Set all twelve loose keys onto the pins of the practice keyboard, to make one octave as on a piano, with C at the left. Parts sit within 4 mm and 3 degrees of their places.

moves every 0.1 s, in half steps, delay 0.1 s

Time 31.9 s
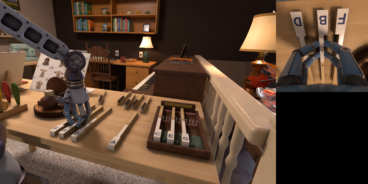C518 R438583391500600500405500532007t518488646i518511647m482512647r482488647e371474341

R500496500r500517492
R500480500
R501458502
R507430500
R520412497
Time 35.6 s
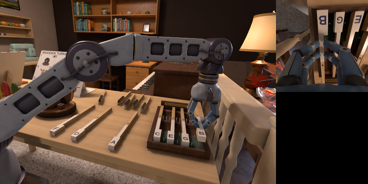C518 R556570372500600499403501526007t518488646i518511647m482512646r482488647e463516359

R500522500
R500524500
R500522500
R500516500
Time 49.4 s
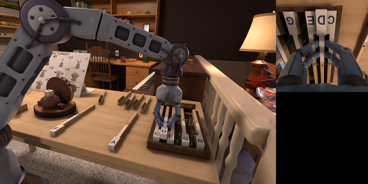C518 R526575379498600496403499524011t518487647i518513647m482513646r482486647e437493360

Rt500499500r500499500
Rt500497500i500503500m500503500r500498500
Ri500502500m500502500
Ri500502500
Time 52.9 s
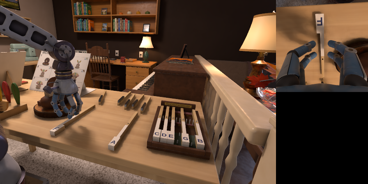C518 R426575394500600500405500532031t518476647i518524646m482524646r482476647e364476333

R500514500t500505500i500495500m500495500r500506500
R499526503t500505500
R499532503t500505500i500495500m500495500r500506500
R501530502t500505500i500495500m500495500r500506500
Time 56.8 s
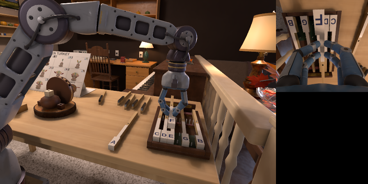C518 R533563377500600500403500525007t518489646i518512646m482512646r482489647e438493359

R521518496
R506508499
R500500500
hold
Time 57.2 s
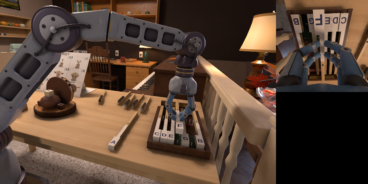C518 R537566377500600500403500524007t518489646i518512646m482513646r482489647e444498359

R500502500
R500510500
R500520500
R500522500
R500518500
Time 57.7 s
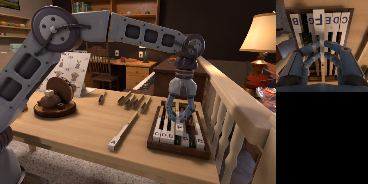C518 R537568377500600500403500524007t518489646i518512646m482513646r482489647e444498359

R500514500
R501514502497502499500
R501514502496502500500
R501512502494500501500
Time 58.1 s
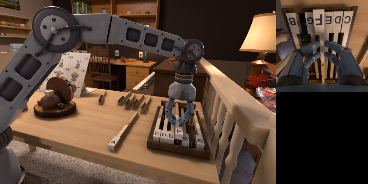C518 R537572377500600499403500525007t518489646i518512646m482513646r482489647e445498359

R501510502
R499510503496500500500
hold
R500502500498500501500
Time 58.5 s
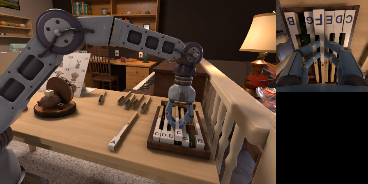C518 R537574377499600496403500525007t518489646i518512646m482513646r482489647e446499360

hold
hold
Rt500509496i500485493m500485494r500516493
Rt500505498i500492497m500493497r500508497
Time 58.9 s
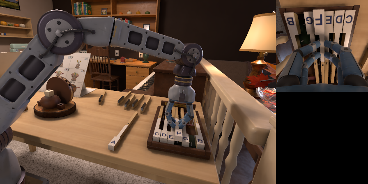C518 R537574377499600495403500525007t518489646i518512646m482513646r482489647e446499361

R500502500t500500499i500500501m500499500r500501500
Rt500499500i500501500m500501500r500499500
hold
Rt500499500i500501499m500501499r500499499
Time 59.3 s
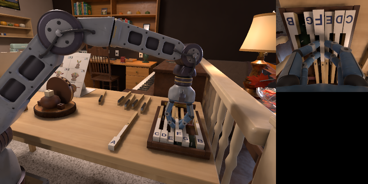C518 R537574377499600495403500525010t518488646i518514647m482514647r482488647e446499361

Rt500499500i500501500m500501500
Rt500498500i500502500m500503500r500498500
hold
Ri500501500
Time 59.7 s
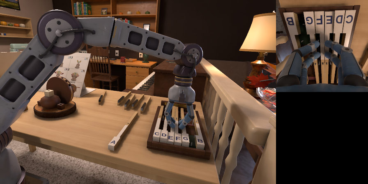C518 R537574377499600495403500525013t518486646i518515646m482515646r482487646e446499361

Rm500502500
hold
hold
R497480502t500499500i500501500m500502500r500498500
R488458500t500494500i500505500m500507501r500493500
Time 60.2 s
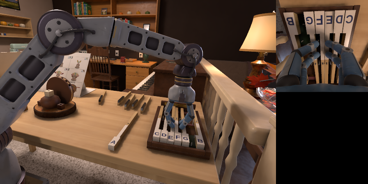C518 R537574377499600495403500525015t518485646i518516646m482517646r482485647e446499361

R460452499t500492500i500507500m500507501r500491500
R428462498502502499500i500506500m500504500
R405476498i500504500
R397490498503504501500
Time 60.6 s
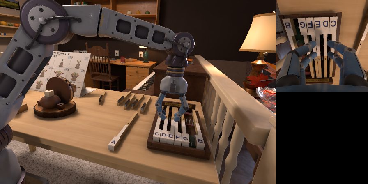C518 R527566377499600496403501526029t518477646i518522647m482523646r482477647e438493360

R395498497503504501500t500499500
R395500497504504500500
R395502497
R397508498503504501500
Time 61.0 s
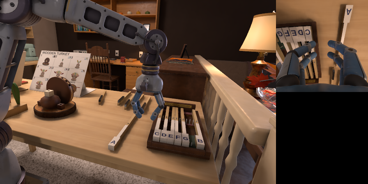C518 R505565376500600498404501528031t518476646i518524647m482523646r482476647e418482356

R405522498503504501500
R419538499
R448546500503502501500
R474542500
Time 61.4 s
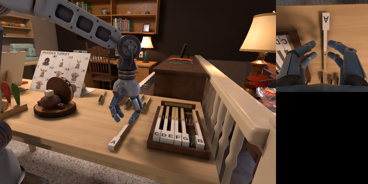C518 R487571376500600500404500530032t518476646i518524647m482523646r482476647e401476353

R490526499
hold
hold
hold
R502514499t500503500i500497500m500497500r500504500
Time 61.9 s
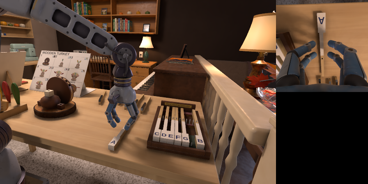C518 R485575376500600500405500530032t518476646i518524647m482523646r482476647e400476353

R502528499t500505500i500495500m500496500r500506499
R500534500
R500530500t500504500i500495500m500496500r500505500
R500524500t500504500i500495500m500496500r500504500
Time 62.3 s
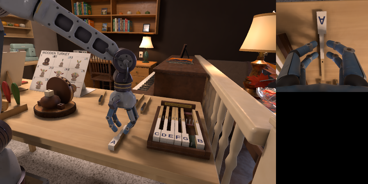C518 R485580376500600500405500530022t518481646i518519647m482520646r482481646e402477353

R500516500t500504500i500495500m500496500r500504500
Rt500504500i500495500m500496500r500505500
Rt500504500i500495500m500496500r500504500
Rt500504500i500495500m500496500r500504500
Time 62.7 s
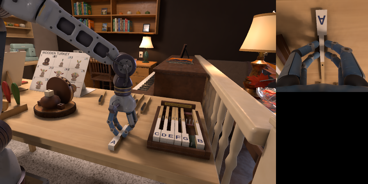C518 R485583376500600500405500530012t518486646i518514647m482515646r482486647e404477353

Rt500502500i500499500m500496500r500501500
Rt500501500i500498499m500500501
Rt500505498i500492497m500494498r500507497
Rt500509496i500485494m500488494r500514494
Rt500512494i500481491m500484492r500517492
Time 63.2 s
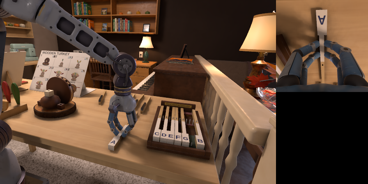C518 R485583376500600500405500530009t518488647i518512647m482513647r482488646e404477353

R500498500t500511495i500482492
R500484500i500483492r500516493
R502464499
R504438500
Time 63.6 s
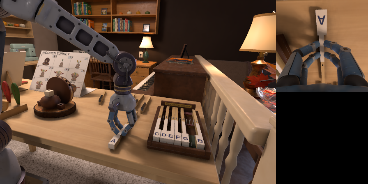C518 R485581376500600500405500530007t518488646i518511646m482512646r482489646e403477353

R512422500
R533418500500498500500
R558426499
R583452498500498500500
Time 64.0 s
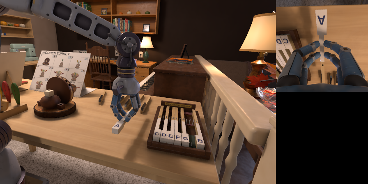C518 R490566376500600500404500529007t518488646i518511646m482512646r482489646e400476352

R598476495500498500500
R606494495500496500500
R606500495
R606502495500498500500
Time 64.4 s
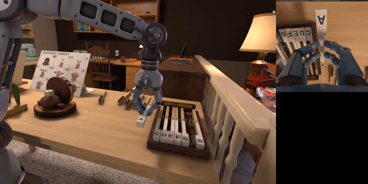C518 R510561375500600500404500528007t518488646i518511646m482512646r482489646e416481355

R606500495500498500500
R608500496
R606502495501498497500
R601508496501496497500
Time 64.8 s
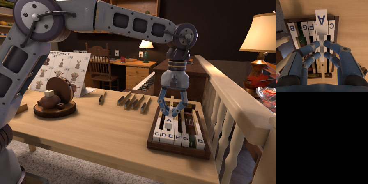C518 R532561374499600500404499527007t518488646i518511646m482512646r482489646e436492357

R592514497
R569524497
R543526497
R521516499
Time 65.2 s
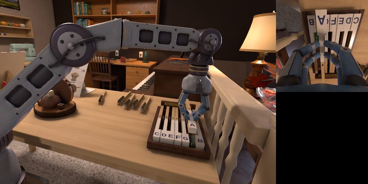C518 R548564373500600500403500525007t518488646i518511646m482512646r482489646e454506359

R507508500500500500500
hold
hold
R497510499502500499500
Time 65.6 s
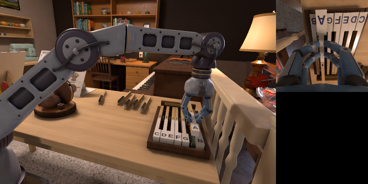C518 R550566373500600500403500525007t518488646i518511646m482512646r482489646e457509359

R497522499502502499500
R497524499502502499500
R500518500
R500514500
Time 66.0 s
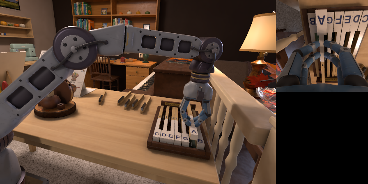C518 R550570373500600501403500526007t518488646i518511646m482512646r482489646e456508358

R500514500498500501500
R501514502497500502500
R501516502494500501500
R501514502
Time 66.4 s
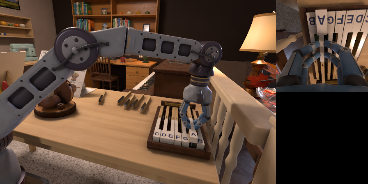C518 R550573373500600499403500526007t518488646i518511646m482512646r482489646e456509359

R501510502496500500500
hold
hold
hold
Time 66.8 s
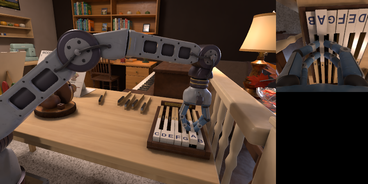C518 R550575373499600496403500526007t518488646i518511646m482512646r482489646e457510360

hold
R498500501t500508496i500488495m500489495r500512495
Rt500503499i500496499m500496499r500504499
Rt500499500i500501500m500501500r500499500
hold
Rt500499500
Ri500501500m500500499r500499500
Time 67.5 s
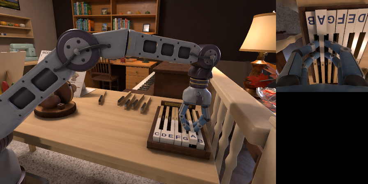C518 R550575374499600496403500526011t518486646i518513647m482514646r482487646e457510360

Rt500498500i500502500m500502500r500498500
Rm500502500
Ri500502500
Rr500499500
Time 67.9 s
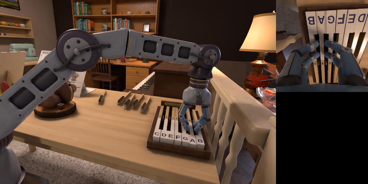C518 R550575374499600496403500526014t518484647i518515647m482515646r482485646e457510360

Rr500499500
Ri500501500r500499500
hold
Rt500499500
hold
R500498500t500498500i500502500m500502501r500498500
R498476504t500495500i500505500m500506501r500495500
R491454512t500494500i500506500m500507500r500493500
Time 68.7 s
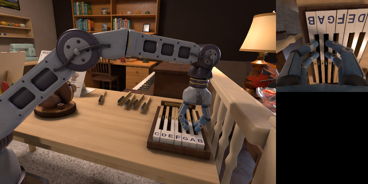C518 R550574374499600496403500526019t518483647i518517647m482517647r482483646e457510360

R472450541r500495500
R453464572
R439480592503500501500m500501500
R435492597
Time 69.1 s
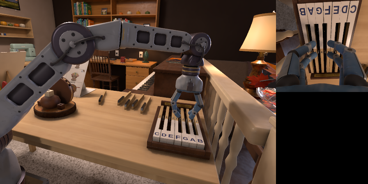C518 R543565384500600496403501526029t518477647i518522647m482523646r482477647e452505363

R434498598
R434500598
R435500597502502499500
R435500597
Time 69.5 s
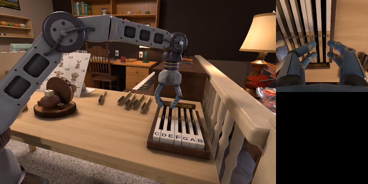C518 R529565404500600498403500526030t518477647i518523647m482523646r482477647e442499370

R435500597503502501500
R437502599
R439510595503500501500
R444522587
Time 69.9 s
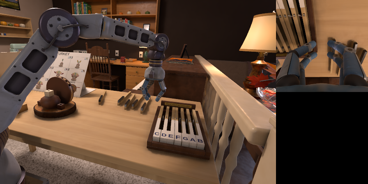C518 R516565425500600499404500527030t518477647i518523647m482523646r482477647e435495377

R458536561
R475540535
R491526512
R498510504
